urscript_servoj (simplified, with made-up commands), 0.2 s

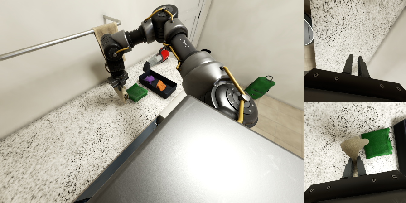R joints 105 35 -113 102 -69 -5 -24, 579 -272 435, 24 -3 -97, 0 -100 3, 11. L joints 123 58 -117 142 -63 -15 84, 458 295 517, 47 -17 -87, 88 11 46, 16. Torso joints 806. Base. Head -48 52. Camera 101 -55 907, 41 -46 -79, -74 -67 0
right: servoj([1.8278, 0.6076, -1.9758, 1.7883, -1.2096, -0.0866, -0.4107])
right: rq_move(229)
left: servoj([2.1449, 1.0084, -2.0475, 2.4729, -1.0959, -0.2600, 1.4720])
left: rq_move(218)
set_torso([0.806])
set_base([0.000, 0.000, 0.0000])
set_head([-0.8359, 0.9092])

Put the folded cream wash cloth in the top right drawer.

right: servoj([1.8288, 0.6110, -1.9754, 1.7919, -1.2093, -0.0868, -0.4111])
right: rq_move(239)
set_base([0.000, 0.000, 0.0001])
set_head([-0.8331, 0.9090])
